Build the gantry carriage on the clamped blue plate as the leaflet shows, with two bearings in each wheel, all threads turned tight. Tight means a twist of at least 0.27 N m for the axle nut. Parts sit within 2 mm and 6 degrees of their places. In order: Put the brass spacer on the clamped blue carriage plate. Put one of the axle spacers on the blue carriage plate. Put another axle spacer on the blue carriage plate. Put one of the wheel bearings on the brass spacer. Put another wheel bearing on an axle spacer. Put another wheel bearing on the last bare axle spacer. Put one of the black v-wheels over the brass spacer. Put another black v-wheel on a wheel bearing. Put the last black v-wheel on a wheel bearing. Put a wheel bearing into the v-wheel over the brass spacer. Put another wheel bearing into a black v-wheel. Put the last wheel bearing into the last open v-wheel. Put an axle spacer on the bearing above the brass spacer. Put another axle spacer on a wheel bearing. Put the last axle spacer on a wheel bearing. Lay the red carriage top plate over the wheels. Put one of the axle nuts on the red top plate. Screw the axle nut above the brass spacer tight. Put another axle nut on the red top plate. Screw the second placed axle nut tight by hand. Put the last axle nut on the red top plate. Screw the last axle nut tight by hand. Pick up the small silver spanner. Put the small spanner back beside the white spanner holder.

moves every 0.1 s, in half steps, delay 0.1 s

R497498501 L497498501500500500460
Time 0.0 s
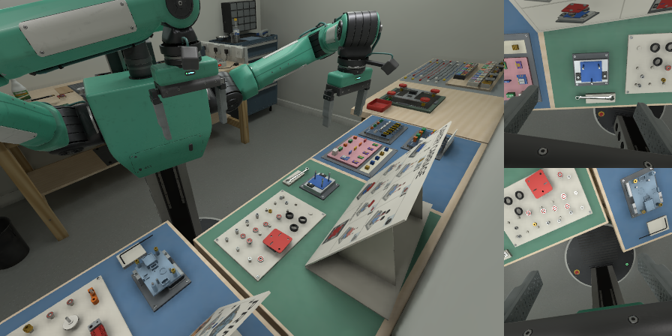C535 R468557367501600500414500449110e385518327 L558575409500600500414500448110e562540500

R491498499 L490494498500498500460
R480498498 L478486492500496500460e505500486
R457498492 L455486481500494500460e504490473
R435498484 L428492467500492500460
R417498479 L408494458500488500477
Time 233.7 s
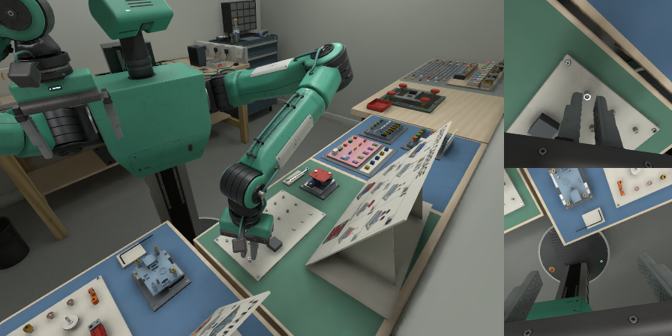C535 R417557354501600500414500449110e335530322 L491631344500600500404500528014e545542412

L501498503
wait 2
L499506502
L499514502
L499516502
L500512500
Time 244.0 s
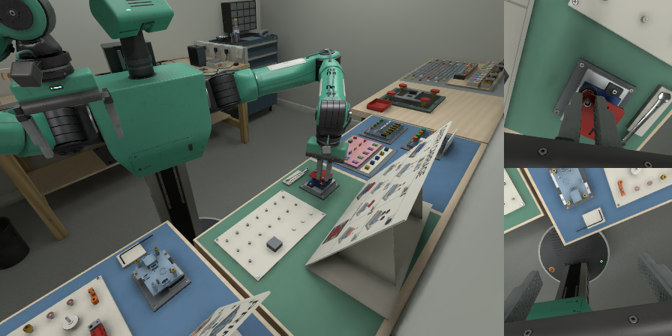C535 R417557354500600500414500449110e335530322 L549624408501600500404501527014e567561499

L497498501500386500500e501494496
L497498501500386500500
L497498501500386500500
L499498502498384499500e500496500
L499498502498384499500
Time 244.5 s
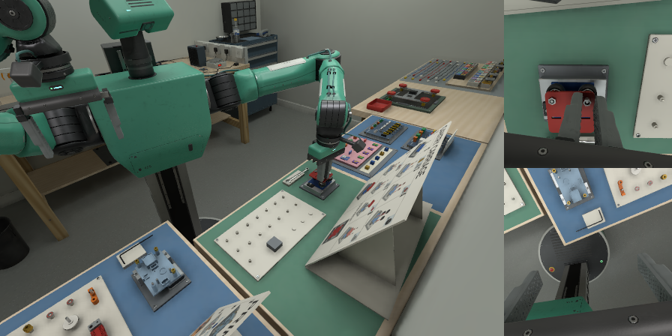C535 R417557354500600500414500449110e335530322 L549624408500600500432501427014e567560498

L497498501499386502500
L497498501499386502500e501498496
L499498502500386500500
L499498502500386500500
L497498501500384500500e501498496
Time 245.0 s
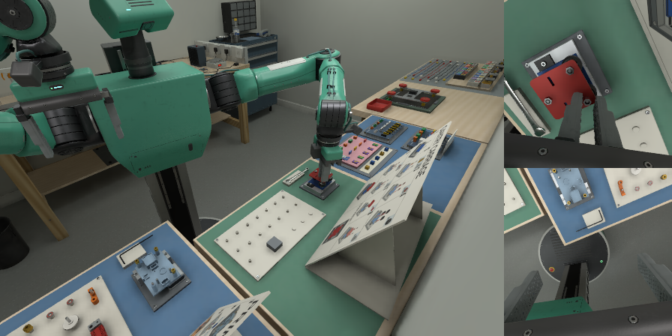C535 R417557354500600500414500449110e335530322 L549624408500600500533500406014e567561498

L497498501498410499500
L497498501498458499500
L499498502500490500500
hold
hold
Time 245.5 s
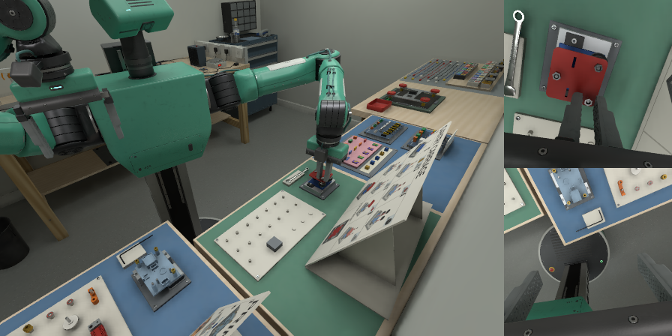C535 R417557354500600500414500449110e335530322 L549624408500600500576499434014e567561499

L497498501500500500486
hold
hold
hold
L499498502500526500500
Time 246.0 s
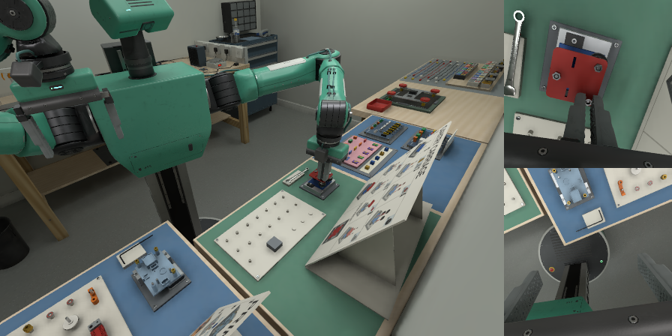C535 R417557354500600500414500449110e335530322 L549624408500600500576500434007e567560498

L499498502500574500500e499492497
L499498502500604500500
L497498501501612498500
L497498501498614499500
L497498501500616500500e501498498
